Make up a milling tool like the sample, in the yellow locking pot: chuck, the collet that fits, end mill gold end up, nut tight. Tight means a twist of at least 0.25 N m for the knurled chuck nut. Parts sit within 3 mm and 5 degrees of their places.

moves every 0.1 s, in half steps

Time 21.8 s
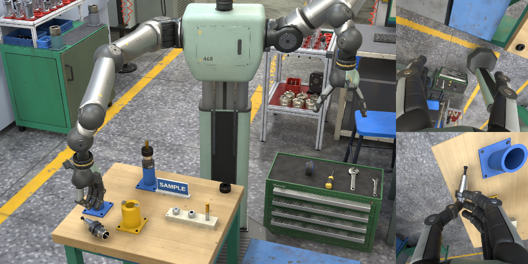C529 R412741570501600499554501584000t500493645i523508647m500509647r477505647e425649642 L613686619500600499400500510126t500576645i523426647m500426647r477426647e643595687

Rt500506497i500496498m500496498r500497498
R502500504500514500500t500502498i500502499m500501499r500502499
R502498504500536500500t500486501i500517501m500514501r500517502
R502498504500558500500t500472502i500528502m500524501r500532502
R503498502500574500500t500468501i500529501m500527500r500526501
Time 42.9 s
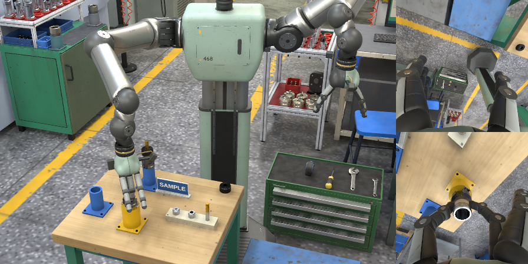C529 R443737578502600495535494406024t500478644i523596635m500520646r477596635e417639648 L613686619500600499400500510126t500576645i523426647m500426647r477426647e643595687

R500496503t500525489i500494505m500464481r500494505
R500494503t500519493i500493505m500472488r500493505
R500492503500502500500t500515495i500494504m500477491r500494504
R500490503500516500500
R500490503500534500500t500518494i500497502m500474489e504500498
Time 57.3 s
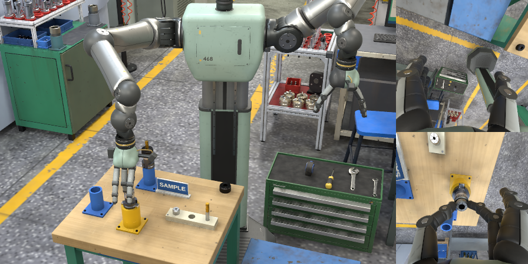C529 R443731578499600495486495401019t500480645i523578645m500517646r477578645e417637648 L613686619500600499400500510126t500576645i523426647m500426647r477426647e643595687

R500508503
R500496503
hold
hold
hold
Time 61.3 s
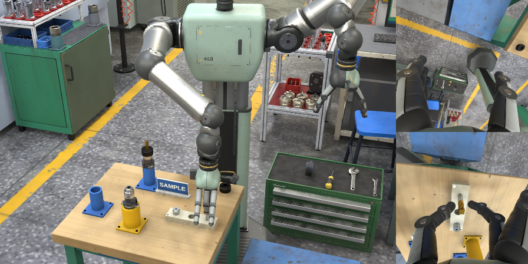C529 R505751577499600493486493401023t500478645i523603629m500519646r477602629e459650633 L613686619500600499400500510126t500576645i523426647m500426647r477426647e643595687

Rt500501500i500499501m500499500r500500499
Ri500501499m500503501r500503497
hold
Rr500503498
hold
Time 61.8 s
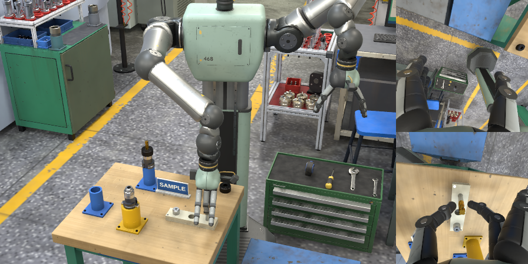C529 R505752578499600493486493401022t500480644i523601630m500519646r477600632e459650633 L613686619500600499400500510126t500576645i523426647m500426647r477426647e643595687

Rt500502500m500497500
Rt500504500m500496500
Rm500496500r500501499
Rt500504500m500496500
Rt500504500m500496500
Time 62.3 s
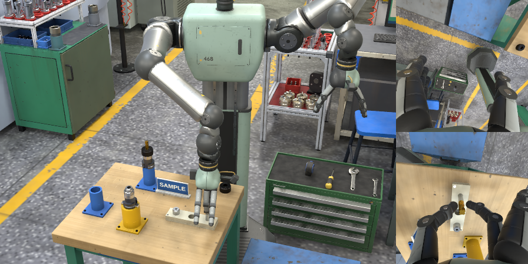C529 R505752578499600493486493401014t500483644i523601631m500515646r477602629e459650633 L613686619500600499400500510126t500576645i523426647m500426647r477426647e643595687

Rm500496500
Rt500504500m500495500
Rt500499500m500499500
Rt500504499i500501499m500493497r500499501
Rt500508496i500497502m500486493r500494505
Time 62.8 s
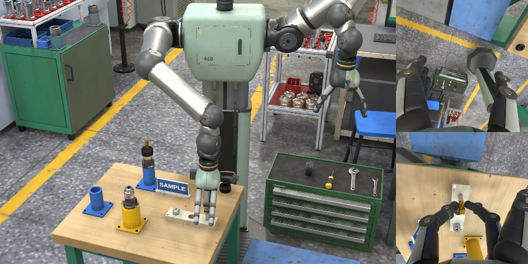C529 R505752578499600493486493401009t500485645i523601631m500512647r477602629e459650633 L613686619500600499400500510126t500576645i523426647m500426647r477426647e643595687

Rt500512495i500494505m500482491
Ri500493505r500494505
R498490503t500512495i500495504r500494505
R498474503i500497502r500493505
R492448501i500499501r500493505
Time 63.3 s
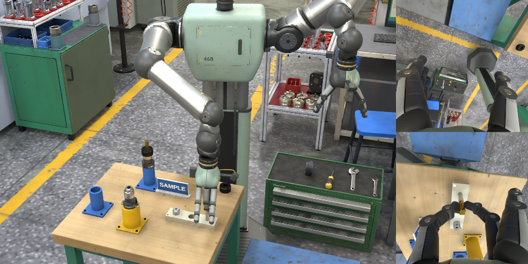C529 R505748578499600493486493401006t500486644i523590639m500510646r477592638e458649633 L613686619500600499400500510126t500576645i523426647m500426647r477426647e643595687

R480422503r500494504e484450505
R459410504i500498501r500494504e464438510
R435412506
R415420505
R402430503i500497502r500499500
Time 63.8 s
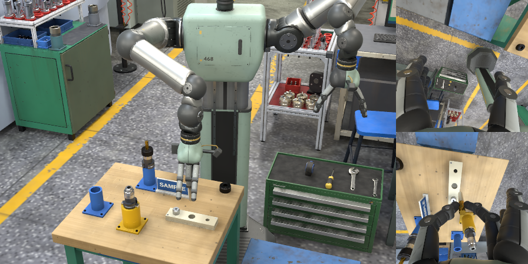C529 R489726578499600492486492401006t500486644i523588641m500510646r477585642e445635637 L613686619500600499400500510126t500576645i523426647m500426647r477426647e643595687

R399442503
R396448504i500497502r500499500e440466529
R394452504i500499500r500497502e448452535
R391456504i500501499r500496502e450462535
R391462504i500500499e453478532
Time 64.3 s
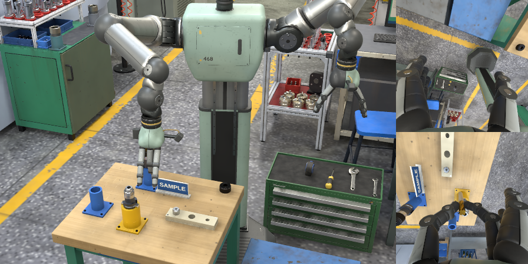C529 R463714578499600492486492401006t500486644i523585642m500510646r477582644e427624646 L613686619500600499400500510126t500576645i523426647m500426647r477426647e643595687

R395472505i500497501r500499500e459488527
R414484504i500496502r500499500e469496521
R439492504i500494503r500498501e480500513
R466500502
R489504501
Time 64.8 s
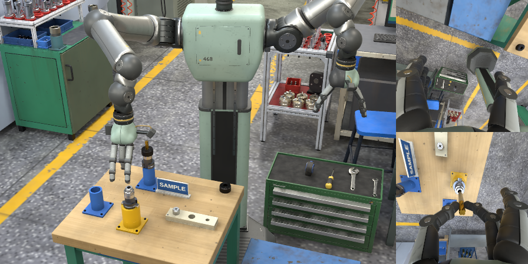C529 R443711578499600492486492401006t500486644i523579645m500510646r477579645e419623652 L612686619500600499400500510126t500576645i523426647m500426647r477426647e643595687

hold
R500500503
hold
hold
R499500504
R501506506
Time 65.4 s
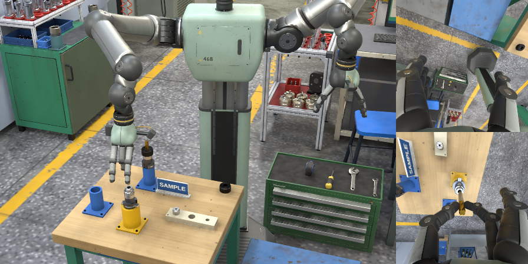C529 R443711578499600492486492401006t500486644i523578645m500510646r477578645e418623652 L613686619500600499400500510126t500576645i523426647m500426647r477426647e643595687

R502508504
R500508503
R500508503
R499510504
R499510504
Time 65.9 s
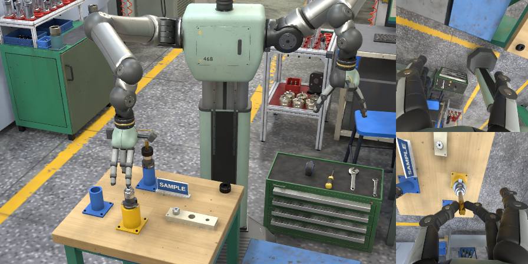C529 R443715578499600493486492401006t500486644i523578645m500510646r477578645e418625651 L613686619500600499400500510126t500576645i523426647m500426647r477426647e643595687

R499508502
R499498504
hold
R499498502
hold
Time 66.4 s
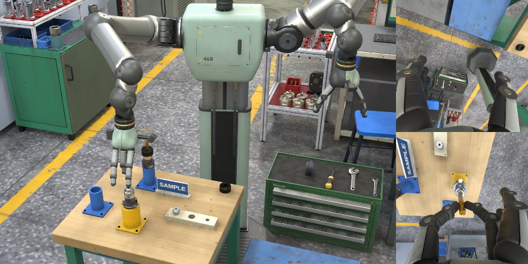C529 R443715578499600492486492401006t500487644i523578645m500510646r477578645e418625651 L613686619500600499400500510126t500576645i523426647m500426647r477426647e643595687

hold
hold
R499492502
R499488502
R500486503
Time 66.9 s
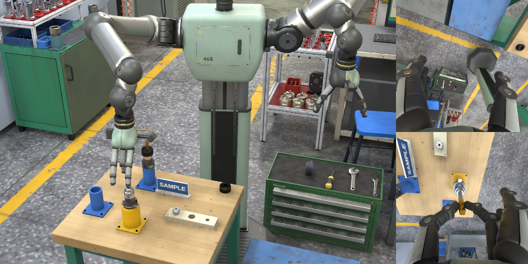C529 R443714578499600492486492401006t500487644i523578645m500510646r477578645e418624651 L613686619500600499400500510126t500576645i523426647m500426647r477426647e643595687

R499490504
R499492504
hold
hold
hold
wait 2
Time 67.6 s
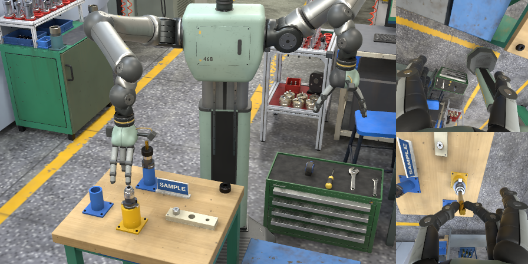C529 R443713578499600492486492401006t500487644i523578645m500510646r477578645e418624652 L613686619500600499400500510126t500576645i523426647m500426647r477426647e643595687

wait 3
R499500502
R497504500m500484493r500499500
R496508502
R498510503
R498510503
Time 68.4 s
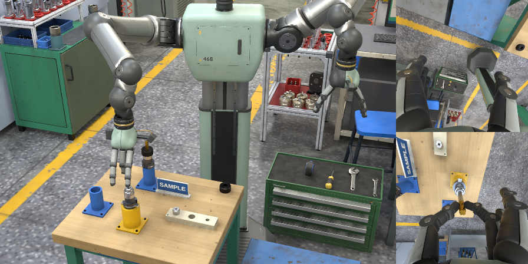C529 R443715578499600493486492401006t500487644i523578645m500511646r477577645e418625651 L613686619500600499400500510126t500576645i523426647m500426647r477426647e643595687

R499508502
R500508503
R500508503
R500510503
R498508503
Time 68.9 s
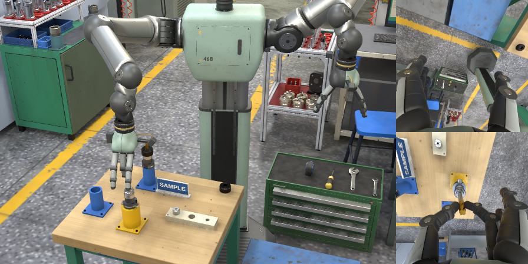C529 R443718578499600493486492401006t500487644i523578645m500511646r477577645e418627651 L613686619500600499400500510126t500576645i523426647m500426647r477426647e643595687

R498508503
R499510504
R500510503
R500508503
R499508502
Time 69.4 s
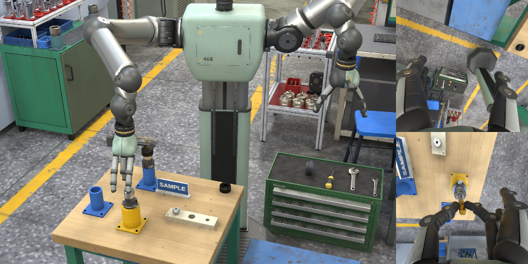C529 R443721578499600493486492401006t500487644i523578645m500511646r477577645e418628650 L613686619500600499400500510126t500576645i523426647m500426647r477426647e643595687

R498508503
R498510503
R500510503
R500508503
R500508503
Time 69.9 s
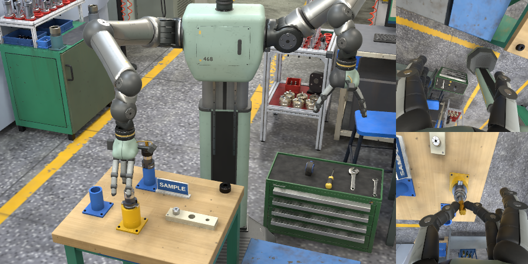C529 R443724578499600492486492401006t500487644i523578645m500511646r477577645e417630650 L613686619500600499400500510126t500576645i523426647m500426647r477426647e643595687

R500510503
R498510503
R498508503
R498508503
R500508503
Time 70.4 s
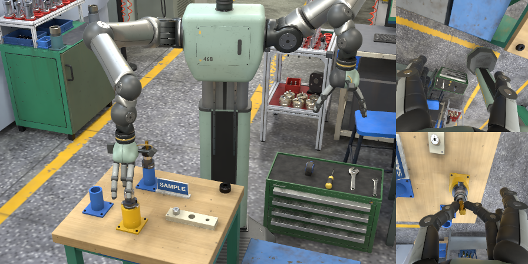C529 R443727578499600493486492401006t500487644i523578645m500511646r477577645e417632650 L613686619500600499400500510126t500576645i523426647m500426647r477426647e643595687

R500508503
R500508503
R498498503
R498496503
hold
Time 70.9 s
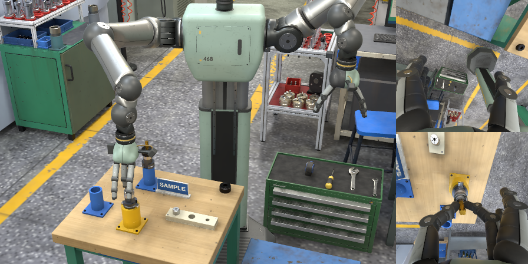C529 R443727578499600492486492401006t500487644i523578645m500511646r477577645e417632649 L613686619500600499400500510126t500576645i523426647m500426647r477426647e643595687

hold
hold
hold
hold
Rt500506498m500491497
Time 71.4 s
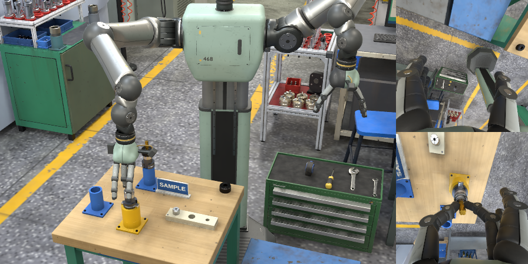C529 R443727578499600492486492401006t500487644i523578645m500511646r477577645e417632650 L613686619500600499400500510126t500576645i523426647m500426647r477426647e643595687

Rt500501500m500499500
Rt500499500m500501500
hold
Rt500499499m500500499
R499494502t500499500m500501500
R499476502t500495500m500504500
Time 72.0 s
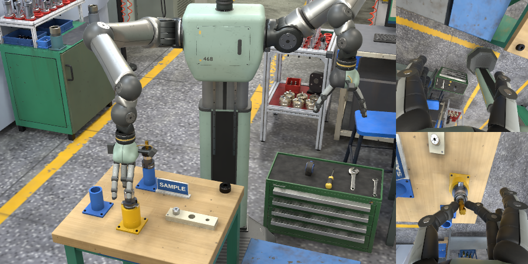C529 R443727578499600493486492401011t500485644i523578645m500513646r477577645e417632650 L613686619500600499400500510126t500576645i523426647m500426647r477426647e643595687

R500460503t500490500i500512494m500509500r500512494
R507462508500498500500t500488500i500516491m500512500r500517491
R519472515500492500500t500487500i500518489m500513500r500519488
R542488527500478500500t500487500i500513490m500512500r500511492
R565500540501462498500t500488500i500509493m500511500r500508494
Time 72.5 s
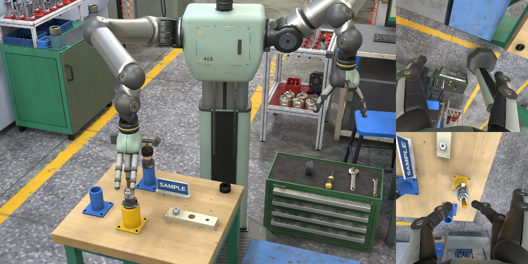C529 R446719580499600492490492401037t500472644i523595636m500526646r477595635e417628651 L613686619500600499400500510126t500576645i523426647m500426647r477426647e643595687

R584510552503446500500t500493500m500508500r500506495e514488495
R595518557503432500500i500503497
R595522557503424500500i500501499
R593522556504420501500i500501499
R585524553503420502500i500503497e541492479
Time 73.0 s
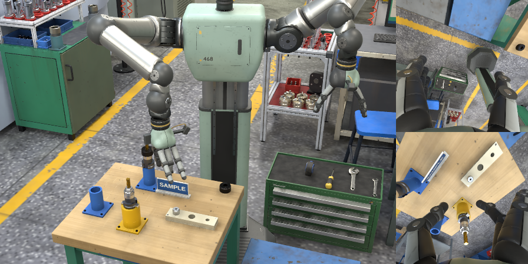C529 R472724595502600495554495416055t500463644i523600631m500536646r477602629e422626649 L613686619500600499400500510126t500576645i523426647m500426647r477426647e643595687

R584526552502418501500e547492478
R582526551502418501500e551496476
R581526549502420501500e555502474
R581530549502422501500e564506473
R582534551503420502500e571506474
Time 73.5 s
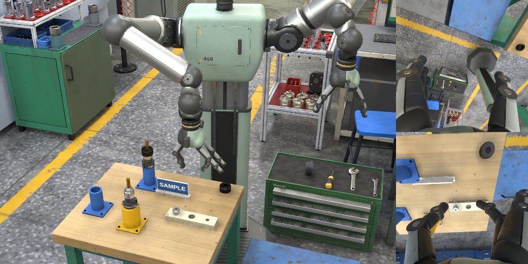C529 R495732609502600499597497478055t500463644i523600631m500536646r477602629e436625642 L613686619500600499400500510126t500576645i523426647m500426647r477426647e643595687

R585540553502420501500e582506475
R585544553500424503500e587514476
R582550551499434502500e585528477
R573556543500446500500e579532482
R547552531500462500500
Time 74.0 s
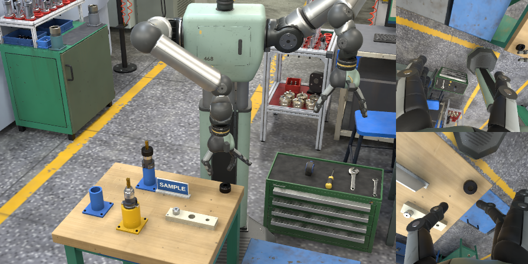C529 R517744621500600500592500539055t500463644i523600631m500536646r477602629e459629636 L613686619500600499400500510126t500576645i523426647m500426647r477426647e643595687

R522542517500478500500
R505526506498490499500
R499512504
hold
hold
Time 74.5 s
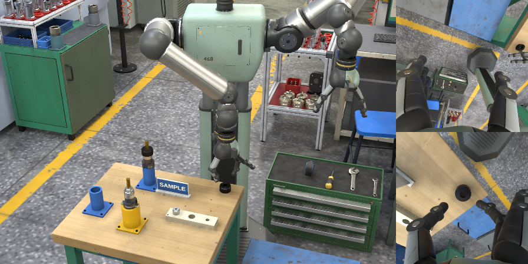C529 R521752624500600500585500553055t500463644i523600631m500536646r477602629e463634635 L613686619500600499400500510126t500576645i523426647m500426647r477426647e643595687

R499498502
hold
hold
hold
R497498500
hold
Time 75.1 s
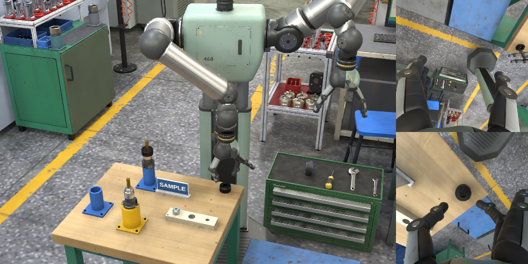C529 R521752624500600500585500552055t500463644i523600631m500536646r477602629e463634635 L613686619500600499400500510126t500576645i523426647m500426647r477426647e643595687

R496498502
hold
hold
R499500502
R499512504t500500501i500502498m500499500
R500532510t500504500i500501499m500493499r500499501
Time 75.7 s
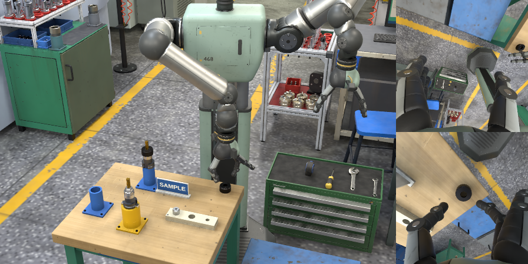C529 R521753624500600500585500552055t500463645i523600631m500536646r477602629e463634635 L613686619500600499400500510126t500576645i523426647m500426647r477426647e643595687

R500548513t500501500i500503498m500499500r500500499
R498554509t500504500m500496500r500499500
R499542504500500500500t500499500m500502500r500501499
R499522504t500499500m500501500r500502498
R499506502
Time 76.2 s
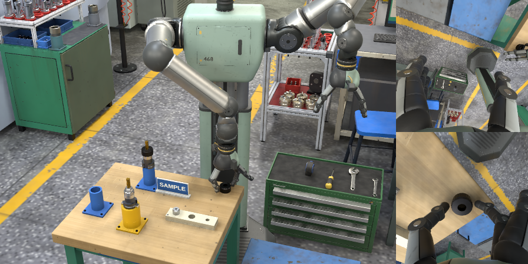C529 R522765626500600500585500552050t500465645i523602629m500533646r477599632e466643634 L613686619500600499400500510126t500576645i523426647m500426647r477426647e643595687

Rr500504496
Rr500503497
Rr500503498
hold
Rt500503500m500497500r500503497
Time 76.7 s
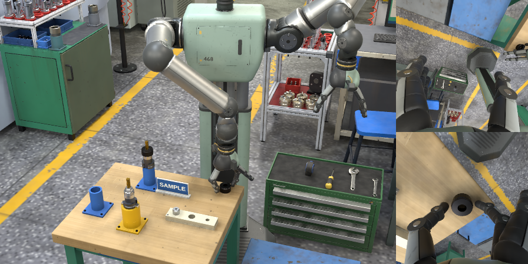C529 R522765626500600500585500552051t500464645i523603629m500533646r477601631e466643634 L613686619500600499400500510126t500576645i523426647m500426647r477426647e643595687

Rt500505500m500496500r500502498
R498500503
Rt500505500m500496500r500501499
Rt500505500m500496500
Rt500505500m500496500
Rt500505500m500496500
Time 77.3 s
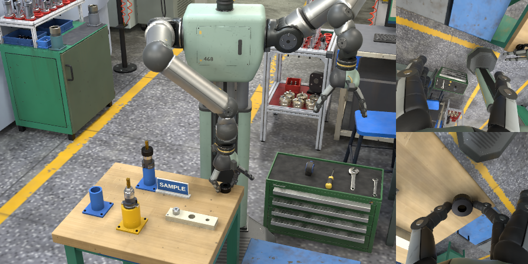C529 R521765626500600500585500552038t500472645i523603629m500527646r477602629e466643634 L613686619500600499400500510126t500576645i523426647m500426647r477426647e643595687

Rt500502500
Rt500507498i500496504m500488497r500496503
Rt500513496i500494505m500480493r500494505
Rt500515495i500494505m500478492r500494505
Rt500516495i500494505m500477492r500494505
R499488502500498500500i500494505m500478493r500494505e509488502
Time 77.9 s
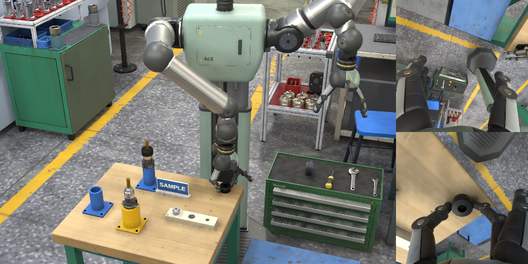C529 R521765626500600500585500552035t500473644i523596634m500526646r477596635e466644634 L613686619500600499400500510126t500576645i523426647m500426647r477426647e643595687

R499470502500494500500i500493505r500493505
R488444496500482500500r500493504
R471420485500462500500t500515496r500493504
R451408472500440500500i500496503r500493504
R432412463501426498500i500495503r500493504
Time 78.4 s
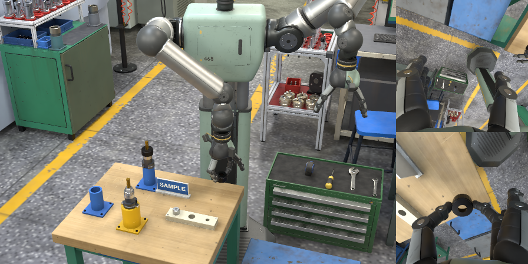C529 R516749622500600499567501574035t500473645i523589640m500526646r477586641e460629636 L613686619500600499400500510126t500576645i523426647m500426647r477426647e643595687

R425424460503418500500i500497502r500493503e439440527
R424438457502416501500e440464522
R424446457502414501500i500499500m500477492r500497501e440480519
R426452458500416500500i500500499e440490519
R426456458501414498500i500499500r500499501e440496519
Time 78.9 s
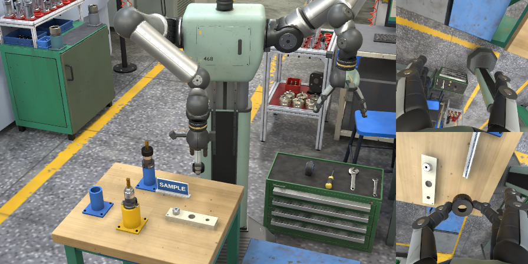C529 R496733610500600500494500600035t500473645i523585642m500526646r477578644e442618643 L613686619500600499400500510126t500576645i523426647m500426647r477426647e643595687

R428460460501414498500i500496502e452498516
R426464458500414500500i500494503e458500516
R425466460500414500500e462506514
R424466457500414500500e463510512
R421466455500414500500i500498501e468512508
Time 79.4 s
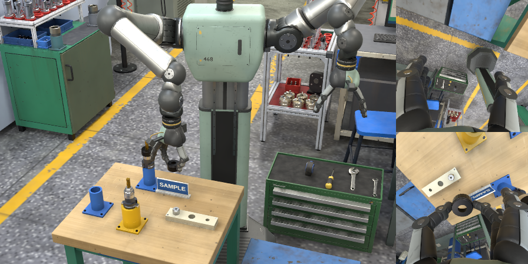C529 R475723598500600500424500565035t500473645i523579645m500526646r477578645e429618648 L613686619500600499400500510126t500576645i523426647m500426647r477426647e643595687

R415470453500414500500e480502510
R408470449500414500500e495488509
R407472447500420500500e500494503
R409476448500428500500e499512494
R419488455500444500500e500522490
